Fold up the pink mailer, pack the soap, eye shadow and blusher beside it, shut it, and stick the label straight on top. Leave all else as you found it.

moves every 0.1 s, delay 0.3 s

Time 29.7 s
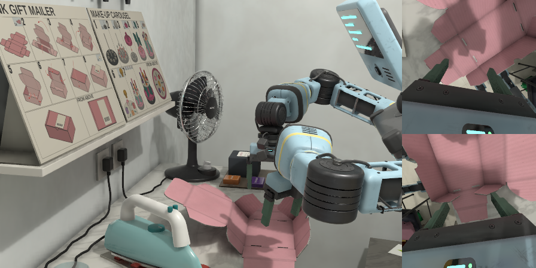C512 R552622622499600493401500514104e601553685 L554623560488595528585496552090e563575469

R503511500 L500501500
R507507500
hold
R503507500
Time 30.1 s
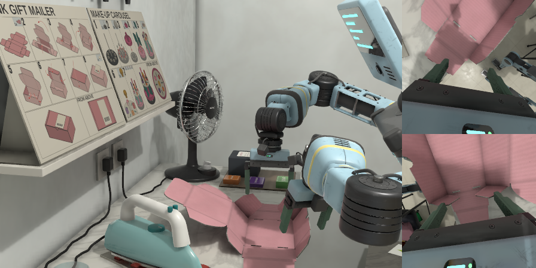C512 R552626622499600493401500513110e600555685 L564624550487593533595502531090e573577455

hold
hold
hold
R502510499501500500460
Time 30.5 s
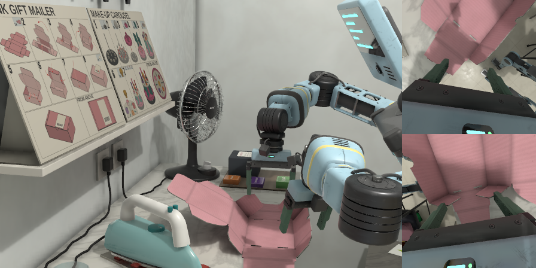C512 R553626622499600492401500513109e601555686 L564624550487594533595502532090e572577455

R502512498501500500460 L500501500
R502515497500500500460 L499508500
R501517495500500500460e495503495 L498514500
R501518495500500499460 L498517500
R501520496500500498460 L498517500
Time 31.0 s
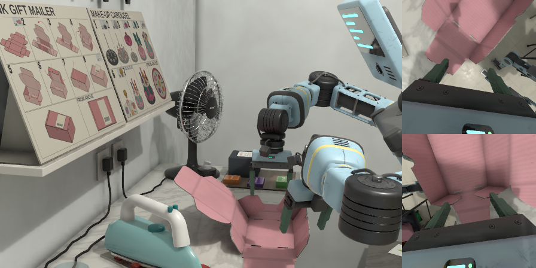C512 R553626621499600493401500514085e600555685 L564624550487594533595502532090e572577455

R501523499500500498460 L497518500
R500521501 L498517500
R500515501 L499510500
hold
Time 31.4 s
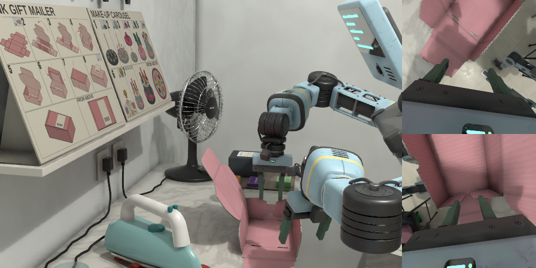C512 R554629619498600493401499514033e599555684 L563631550487594533595502532090e573581455

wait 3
L498501501
L497501501
hold
hold
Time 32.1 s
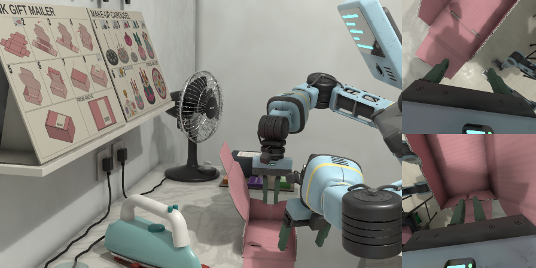C512 R553631619498600493401499514019e599556684 L563635550487594533595502532090e573583455

hold
L483503503500501500500e497497504
L466506506
L458504509500501500500
L458502511500502500500
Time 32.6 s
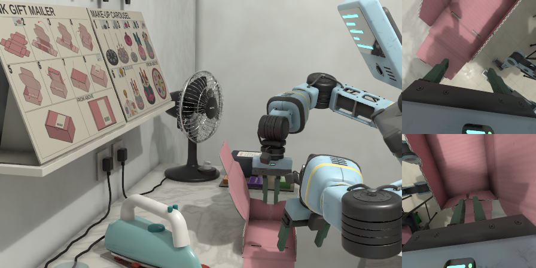C512 R553631619498600493401499514019e599556684 L563635550487594533595502532090e573583455

L457500512
L457500511499504502500e488499517
L464500506497520508500e491497514
L472500502495537513500e495495507
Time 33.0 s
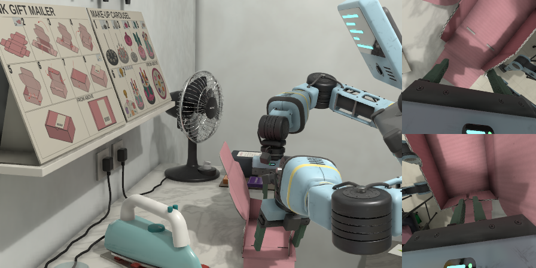C512 R553631619498600493401499514019e599556684 L549637552488594533595502530090e569583460

L487501500494545516500
L502501502494545517500
L521501501496530511500
L534501499498512504500
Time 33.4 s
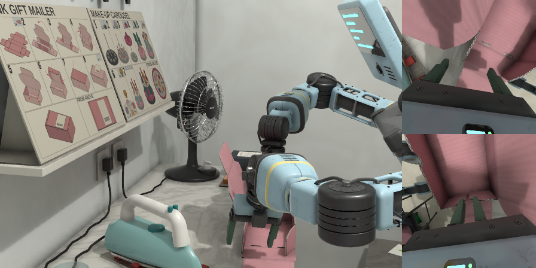C512 R553631619498600493401499514019e599556684 L532636555488594533599513501090e565582466

L540501498e507499489
L538501500500498499500e505497492
L518499510500484488500e493498511
L495497523501470477500e483501527
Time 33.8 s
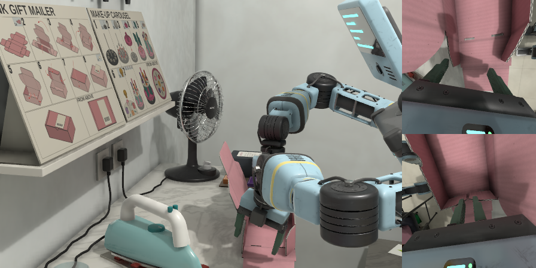C512 R553631619498600493401499514019e599556684 L540636556487594533586527457090e566582464

L490497536500476480500e478500538
L498498542500491489500e480499540
L504498545500499495500
L506497546500501497500
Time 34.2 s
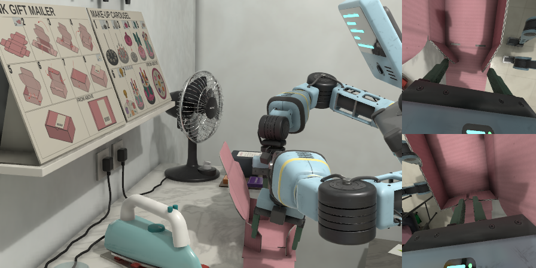C512 R553631619498600493401499514019e599556684 L548636560495595531597512479090e564582467

R502510502 L507499533501500498500
R502503501 L507500513501498499500
R500495499500497500500 L507500500501497500500
R500495498500494500500 L507500498501496501500
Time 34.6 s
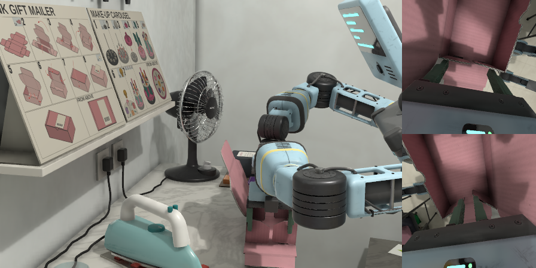C512 R553631619498600493401499514022e599556684 L548635577503595530599500487090e556582485

R500499500500495500500 L505501499
L502501500
hold
hold
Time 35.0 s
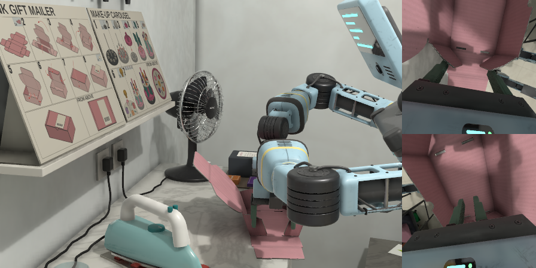C512 R554631619499600493400500509021e599557684 L551634580502595531600500492090e556582487

hold
hold
hold
R501500501 L501500500
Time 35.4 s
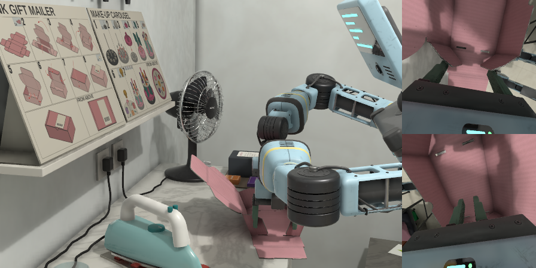C512 R554631619499600493400500508021e599557684 L552635580502595531600500493090e556582487

hold
hold
hold
R500509513497498500528 L502504495503498500488
R500517527494496500500 L504508491506496500500
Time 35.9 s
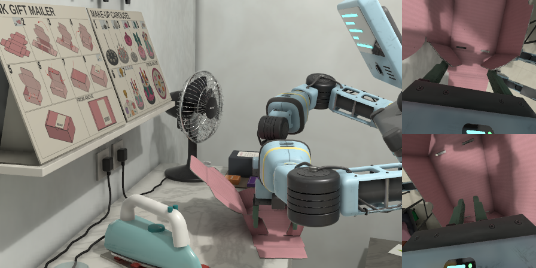C512 R554631620499600493400500508021e599557684 L552635580502595531600500492090e556582487

R501521533493495500500 L505510489507495499500
R500520530494495500500e519517523 L504509491506495499500
R500518519496497500500e510512512 L503507498504497500500
R500516507e502507503 L501505506
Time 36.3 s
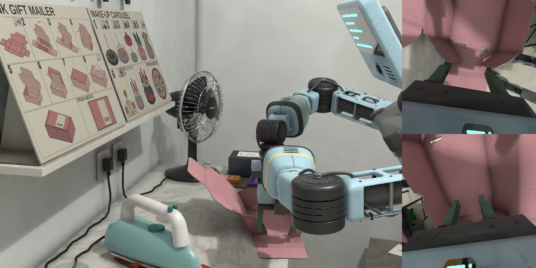C512 R554636627500599487400500504049e602561689 L553637578501593536600500496078e557584482

R500515500 L500505510
R500514499 L500504511e495498513
R500512499 L500503516
L499501522
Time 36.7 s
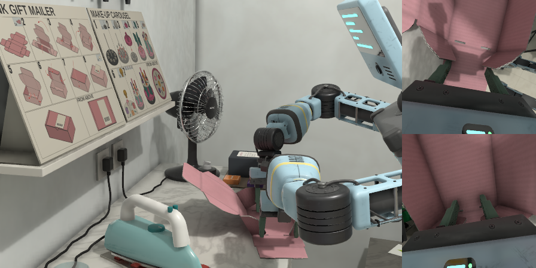C512 R554643634500598483400500500049e607566696 L554640578500591541600500500078e559587478

L499501525
L499500525
L499500525
L499500525
